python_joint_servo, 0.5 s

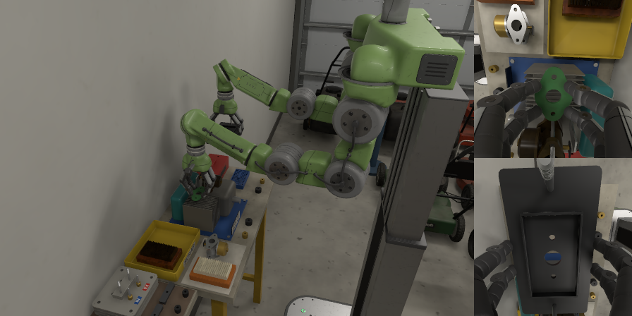R joints 4 1 82 30 120 148 -64, 552 -229 1096, 0 0 -100, -100 -1 0, 96, tips 18 -56 147, 18 56 147, -18 56 147, -18 -56 147. L joints -12 2 69 37 127 138 -40, 550 96 1035, 0 1 -100, 100 1 0, 27, tips 19 20 146, 18 -22 147, -18 -22 146, -18 23 147. Torso joints 832. Base. Camera 156 1040 1771, 23 -83 -51, -96 -27 0
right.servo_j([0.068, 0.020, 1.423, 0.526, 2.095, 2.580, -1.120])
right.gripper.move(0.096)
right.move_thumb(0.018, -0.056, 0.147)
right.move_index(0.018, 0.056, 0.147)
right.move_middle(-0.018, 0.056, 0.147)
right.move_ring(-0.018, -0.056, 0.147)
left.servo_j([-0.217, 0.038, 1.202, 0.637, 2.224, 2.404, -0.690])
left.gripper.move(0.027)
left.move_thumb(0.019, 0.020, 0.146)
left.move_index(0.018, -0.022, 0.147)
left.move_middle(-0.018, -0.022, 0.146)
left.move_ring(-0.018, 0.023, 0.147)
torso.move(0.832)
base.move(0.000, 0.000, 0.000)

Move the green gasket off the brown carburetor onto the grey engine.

right.servo_j([0.068, 0.020, 1.424, 0.525, 2.094, 2.580, -1.121])
right.gripper.move(0.081)
right.move_thumb(0.018, -0.038, 0.147)
right.move_index(0.018, 0.029, 0.147)
right.move_middle(-0.018, 0.027, 0.146)
right.move_ring(-0.018, -0.028, 0.146)
left.servo_j([-0.216, 0.040, 1.091, 0.690, 2.298, 2.296, -0.615])
left.gripper.move(0.012)
left.move_thumb(0.019, 0.011, 0.143)
left.move_index(0.018, -0.006, 0.142)
left.move_middle(-0.018, -0.007, 0.141)
left.move_ring(-0.018, 0.006, 0.142)
